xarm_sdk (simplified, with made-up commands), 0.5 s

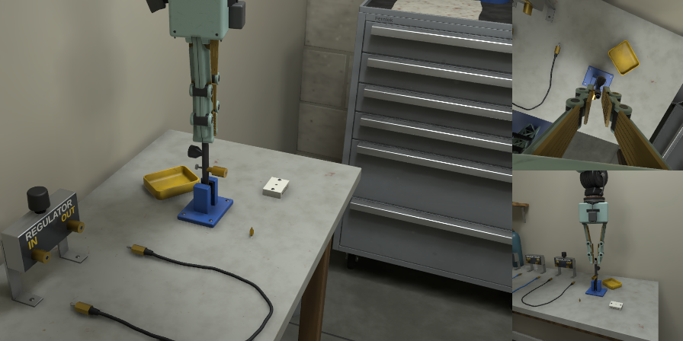R 779 -370 170, 0 0 -100, 23 -97 0, 19. Camera 373 479 606, 30 -82 -48, -93 -36 3
arm.set_servo_cartesian([779.0, -369.9, 170.5, -179.8, 0.0, 13.3])
arm.set_gripper_position(92)

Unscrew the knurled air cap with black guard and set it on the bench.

arm.set_servo_cartesian([779.1, -369.9, 170.4, -179.8, 0.0, 13.3])
arm.set_gripper_position(0)
